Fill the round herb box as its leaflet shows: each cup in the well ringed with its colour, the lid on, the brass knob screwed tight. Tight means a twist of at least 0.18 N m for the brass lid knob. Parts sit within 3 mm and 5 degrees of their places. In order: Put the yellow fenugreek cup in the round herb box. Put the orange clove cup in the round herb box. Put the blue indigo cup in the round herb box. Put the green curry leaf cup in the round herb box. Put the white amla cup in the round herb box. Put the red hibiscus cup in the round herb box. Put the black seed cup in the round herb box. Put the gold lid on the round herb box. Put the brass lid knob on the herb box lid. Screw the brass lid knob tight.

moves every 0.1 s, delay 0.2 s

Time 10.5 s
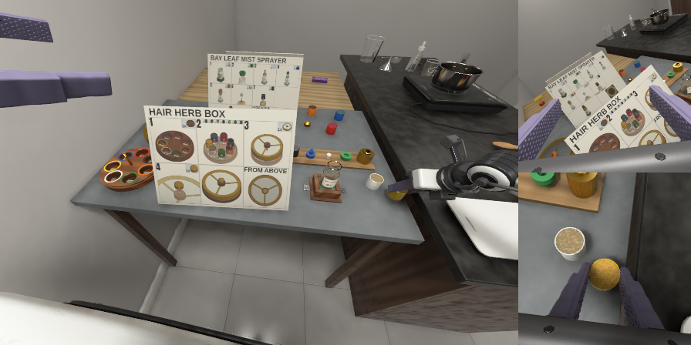C548 R613620344505586550600500490042e632540241 L443519318553529579576525440128e376568267

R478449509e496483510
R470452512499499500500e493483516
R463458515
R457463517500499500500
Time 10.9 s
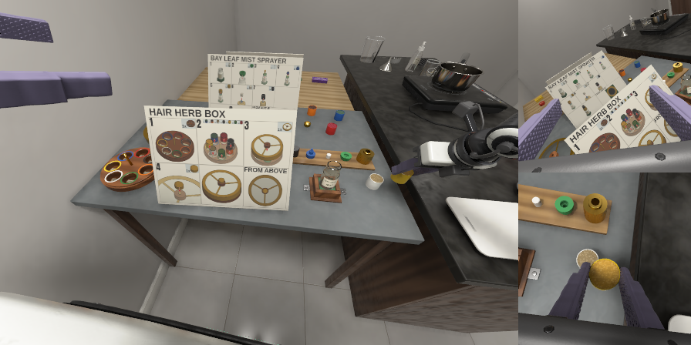C548 R606600347505586550600500490042e632534243 L443519318553529580576525440128e376568267

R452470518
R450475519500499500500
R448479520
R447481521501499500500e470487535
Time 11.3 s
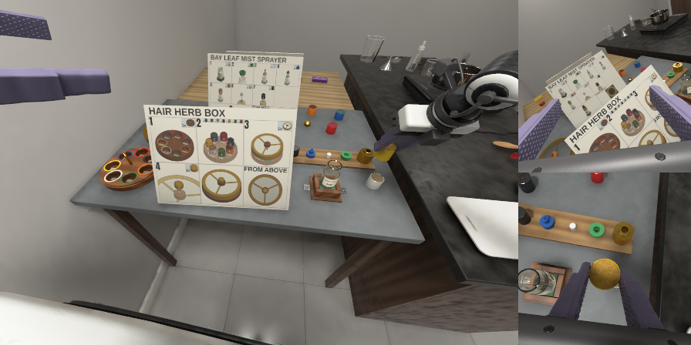C548 R587584354504587550600500492042e625527255 L443518318553529580576525440128e376567267

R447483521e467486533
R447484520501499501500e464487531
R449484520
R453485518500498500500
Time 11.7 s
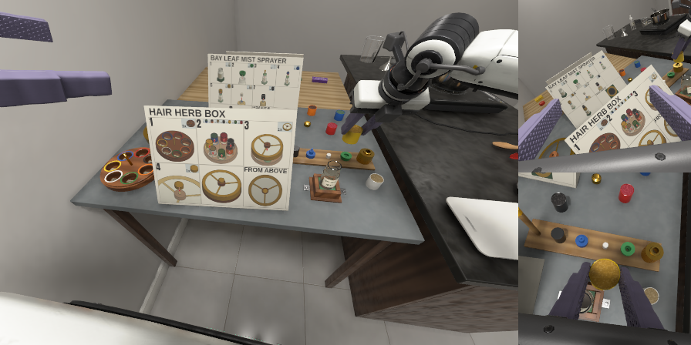C548 R563577363503587550600500493042e612521270 L443519318553529580576525440128e376567267

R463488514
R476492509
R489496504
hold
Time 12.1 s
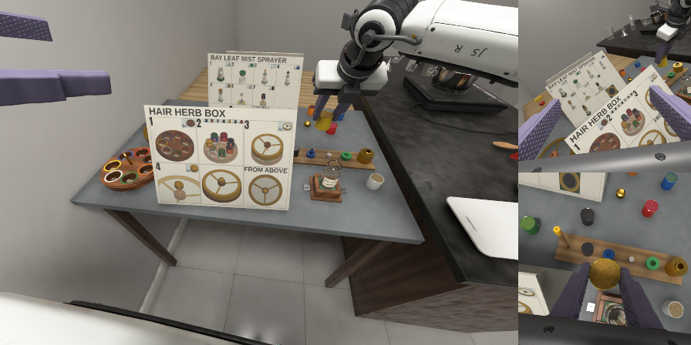C548 R545571370503587549600500495042e596517281 L443519318553529580576525440128e376567267

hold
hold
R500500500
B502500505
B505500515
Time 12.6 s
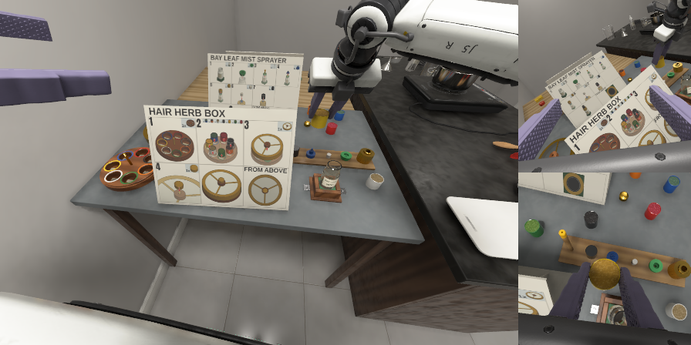C548 R543570370502587550600500495042e594517282 L443519318553529579576525440128e376567267

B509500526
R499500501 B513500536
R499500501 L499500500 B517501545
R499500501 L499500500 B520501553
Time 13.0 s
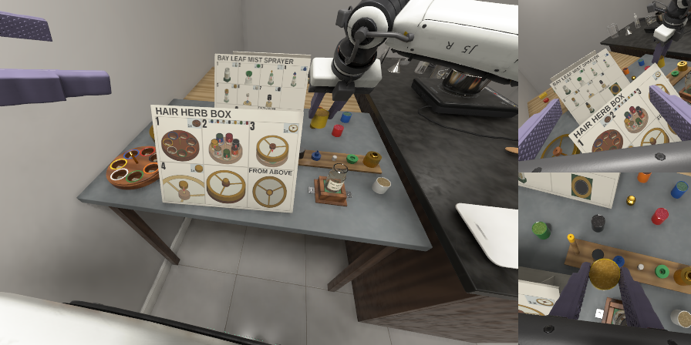C548 R543570370502587550600501495042e594517282 L443519318553529580576525440128e376567267

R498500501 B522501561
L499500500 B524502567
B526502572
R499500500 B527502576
